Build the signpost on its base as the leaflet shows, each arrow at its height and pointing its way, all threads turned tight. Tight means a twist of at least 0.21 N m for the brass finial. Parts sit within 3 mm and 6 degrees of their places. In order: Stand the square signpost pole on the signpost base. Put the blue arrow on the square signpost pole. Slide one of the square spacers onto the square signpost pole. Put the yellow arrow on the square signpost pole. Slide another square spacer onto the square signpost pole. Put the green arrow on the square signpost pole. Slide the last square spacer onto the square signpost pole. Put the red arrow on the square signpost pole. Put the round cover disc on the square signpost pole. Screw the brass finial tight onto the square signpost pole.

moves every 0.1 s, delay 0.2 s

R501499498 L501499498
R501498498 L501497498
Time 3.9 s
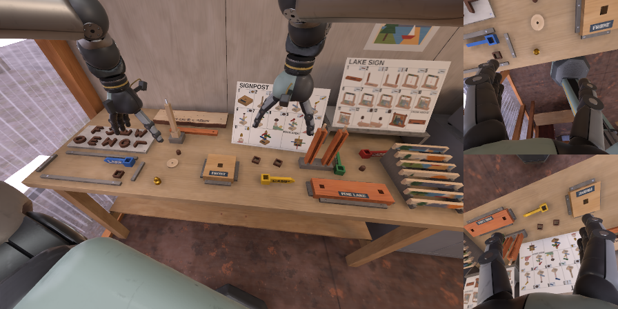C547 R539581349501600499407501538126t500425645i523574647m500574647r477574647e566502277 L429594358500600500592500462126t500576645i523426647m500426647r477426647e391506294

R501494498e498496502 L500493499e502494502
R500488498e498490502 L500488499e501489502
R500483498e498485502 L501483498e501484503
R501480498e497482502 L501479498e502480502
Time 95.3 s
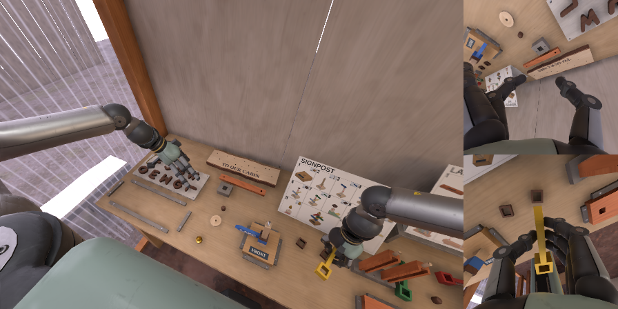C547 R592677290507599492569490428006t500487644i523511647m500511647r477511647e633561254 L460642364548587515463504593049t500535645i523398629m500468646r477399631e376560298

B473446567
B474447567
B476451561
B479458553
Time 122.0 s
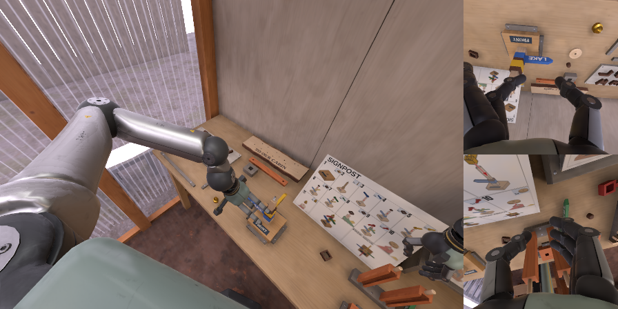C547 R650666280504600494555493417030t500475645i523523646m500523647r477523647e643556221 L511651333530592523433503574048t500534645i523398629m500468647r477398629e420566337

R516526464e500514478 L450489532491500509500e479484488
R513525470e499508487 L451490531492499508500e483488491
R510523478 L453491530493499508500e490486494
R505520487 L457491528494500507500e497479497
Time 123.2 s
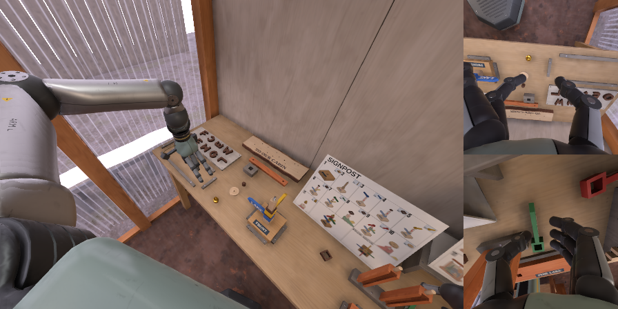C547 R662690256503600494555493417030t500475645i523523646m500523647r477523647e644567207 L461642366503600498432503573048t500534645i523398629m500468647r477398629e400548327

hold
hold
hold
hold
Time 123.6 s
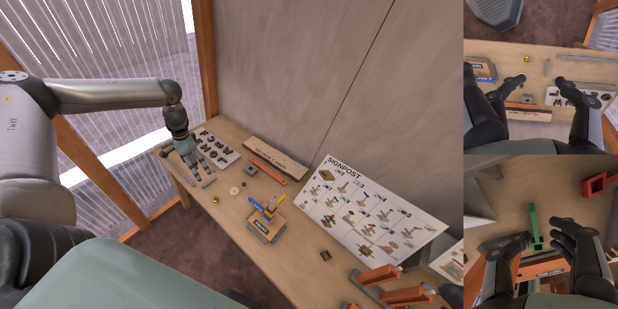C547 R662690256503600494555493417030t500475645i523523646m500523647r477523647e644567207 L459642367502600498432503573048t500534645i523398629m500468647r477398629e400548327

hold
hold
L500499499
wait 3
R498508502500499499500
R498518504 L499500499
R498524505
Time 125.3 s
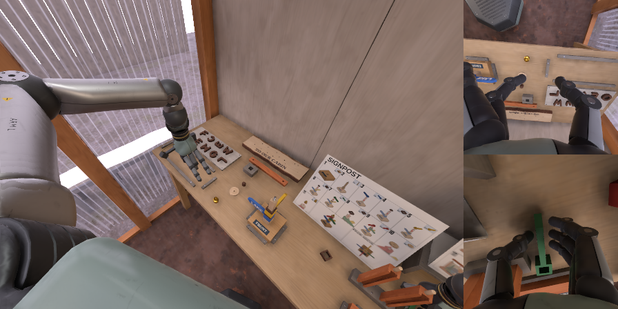C547 R661708258504600494556493418025t500479644i523522647m500521646r477521646e642576218 L460642367502600498432503573048t500534645i523398629m500468647r477398629e400548327

Rt500501500i500499500m500499500r500498500
Rt500505500i500496500m500495500r500495500
Rr500495500
Ri500496500m500495500r500495500
Rt500505500i500495500m500495500r500495500
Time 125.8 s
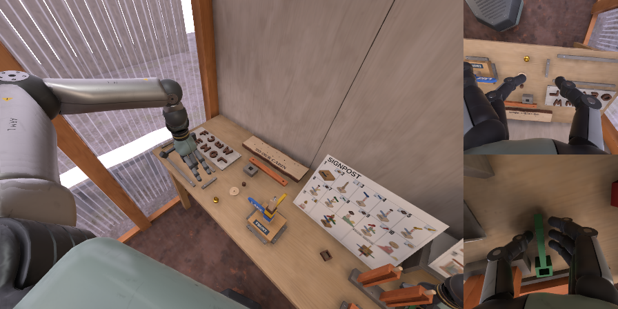C547 R661708258504600494556493418024t500479645i523520646m500520646r477519647e642577219 L460642367502600498432503573048t500534645i523398629m500468647r477398629e400548327

Rt500505500m500495500r500495500
Ri500495500m500495500r500495500
Rt500505500i500495500m500495500r500495500
Rt500499500i500495500m500499500r500499500
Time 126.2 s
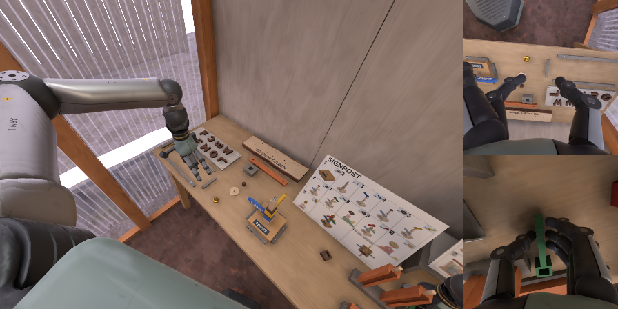C547 R661708258504600494556493418012t500484645i523515646m500514647r477514647e642577219 L460642367502600498432503573048t500534645i523398629m500468647r477398629e400548327

Rt500501500i500499500r500499500
Rt500510496i500496498m500495498r500495498
Rt500519491i500493496m500491496r500490495
Rt500524487i500489495m500487494r500487494
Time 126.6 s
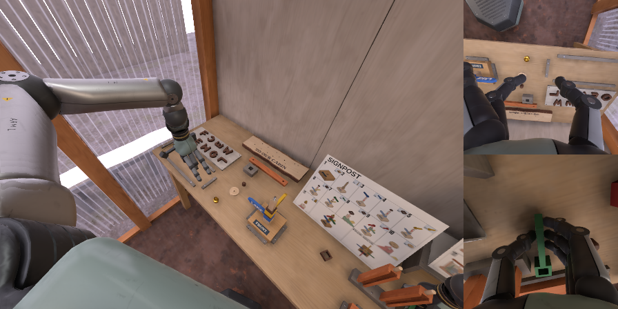C547 R661708258504600494556493418010t500484645i523512647m500512647r477512647e642577219 L460642367502600498432503573048t500534645i523398629m500468647r477398629e400548327

R499496499t500522488
R499492499m500488495
R499489499t500521489
R499487499
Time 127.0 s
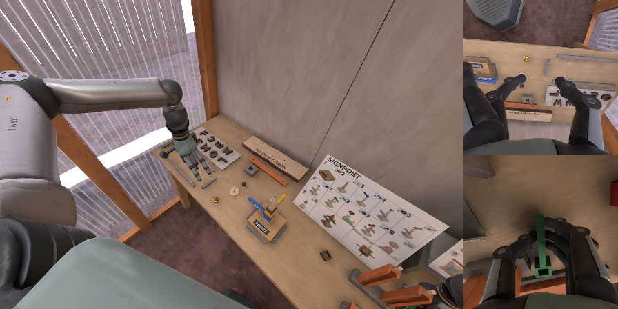C547 R661707258504600494556493418006t500487644i523512646m500511646r477511646e642576218 L460642367502600498432503573048t500534645i523398629m500468647r477398629e400548327

R500485499
R500484500
R499485500
R499488500
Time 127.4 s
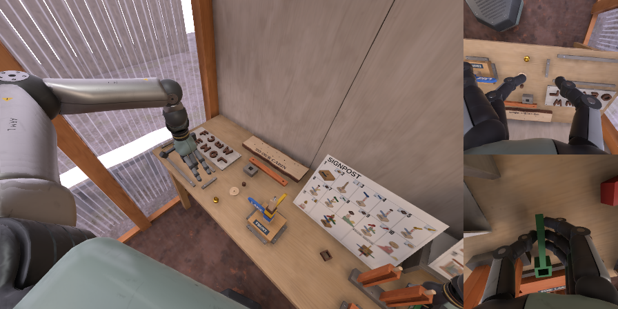C547 R661702258504600494556493418006t500487644i523512646m500511646r477511646e643573215 L460642367502600498432503573048t500534645i523398629m500468647r477398629e400548327

R499492499
hold
hold
hold
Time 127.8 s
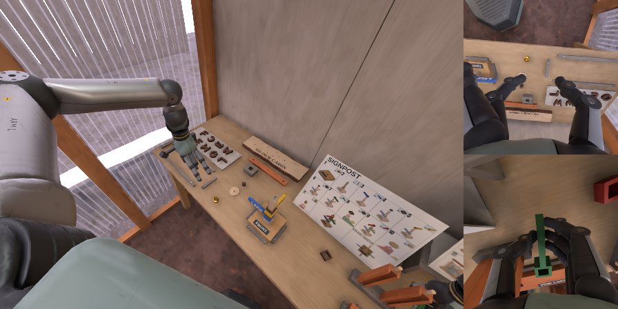C547 R661698259504600494556493418006t500487644i523512646m500511646r477511646e643571213 L460642367502600498432503573048t500534645i523398629m500468647r477398629e400548327

hold
R508498496500501500500
R518495493500503500500
R526491491500504500500
R529486491500505500500
R527474491500507500500
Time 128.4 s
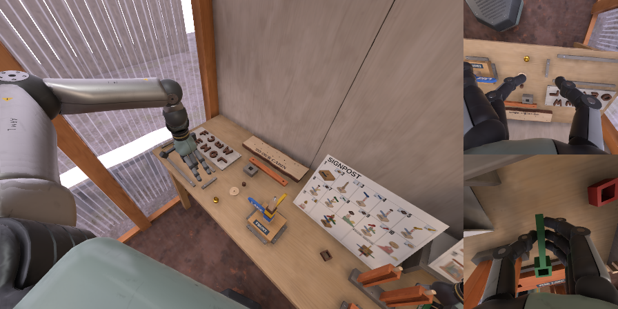C547 R665697257504600494554493416006t500487644i523512646m500511646r477511646e643571212 L460642367502600498432503573048t500534645i523398629m500468647r477398629e400548327

R523461492500508500500
R517449494500509500500
R511442496500510500500
R506439497500512500500
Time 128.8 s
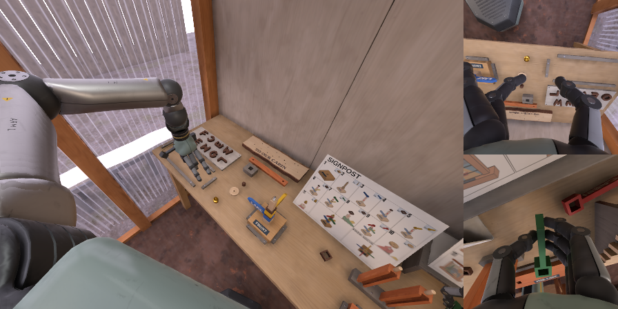C547 R678684253503600494544493411006t500487644i523512646m500511646r477511646e644565206 L460642367502600498432503573048t500534645i523398629m500468647r477398629e400548327

R502438498499513500500e500483488
R495440501499513500500e499485492
R486446505499513500500e499487496 Le502499501
R477460508499511500500e500485500 Le503500501
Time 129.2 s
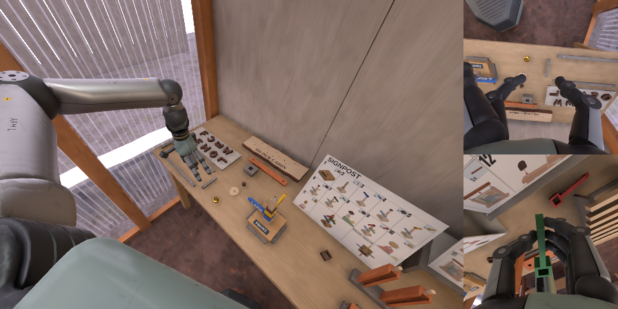C547 R681661253503600494530493405006t500487644i523512646m500511646r477511646e644560200 L460642367502600498432503573048t500534645i523398629m500468647r477398629e400548327

R470473512499510500500e499482504
R466482513499509501500e500483507
R459487515499511501500e500485508
R449494518499513501500i500488495e501490511
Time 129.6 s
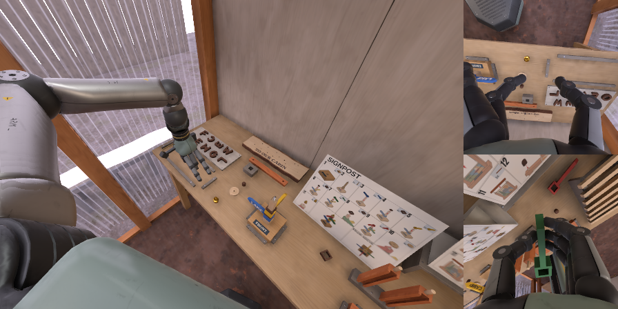C547 R672643256502600493513493401006t500487644i523512646m500511646r477511646e643553197 L460642367502600498432503573048t500534645i523398629m500468647r477398629e400548327

R442497520500515501500e501492515
R440499521500515501500e501490520 L499499499
R440499522500515501500e500488528
R440499522500515501500
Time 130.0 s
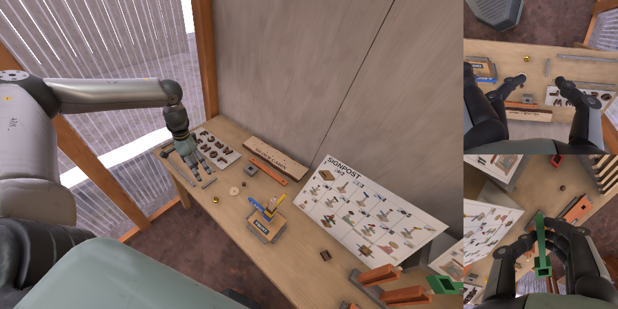C547 R652640264500600492494492401006t500487644i523512646m500511646r477511646e643549200 L460642367502600498432503573048t500534645i523398629m500468647r477398629e400548327

R440499522500515501500
R440500522500515501500
R440500522500515501500
R440499522500514501500e492489545
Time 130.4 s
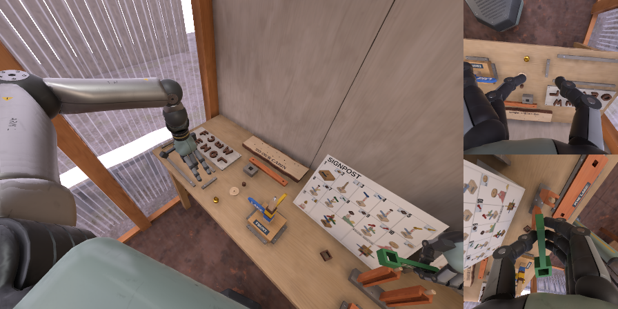C547 R626639274499600491472491405006t500487644i523512646m500511646r477511646e643544213 L460642367502600498432503573048t500534645i523398629m500468647r477398629e401548327

R439499522501514502500e487490548
R440500522501513502500e485494548
R442501521500512501500e482497550
R443502521500511501500e478500551
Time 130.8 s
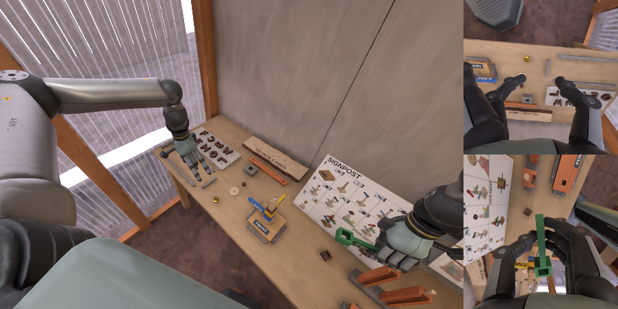C547 R601639283497600492452491413006t500487644i523512646m500511646r477511646e640540232 L460642367502600498432503573048t500534645i523398629m500468647r477398629e401548327

R448503520500510501500e477502546
R453503518500509501500e477501540
R460503514500507501500
R467503512501505501500
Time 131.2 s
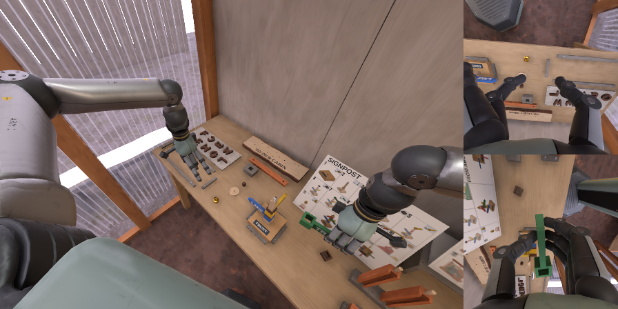C547 R577641293495600492438491422006t500487644i523512646m500511646r477511646e631539253 L460642367502600498432503573048t500534645i523398629m500468647r477398629e401548326

R474506508501504501500
R484508505
R492507502500501500500
R498504500500501500500
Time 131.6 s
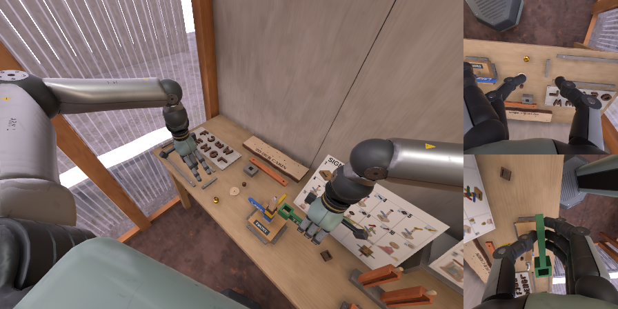C547 R561643299494600493431491428006t500487644i523512646m500511646r477511646e622541266 L460642366502600498432503573048t500534645i523398629m500468647r477398629e401548326

hold
hold
R500499498
hold
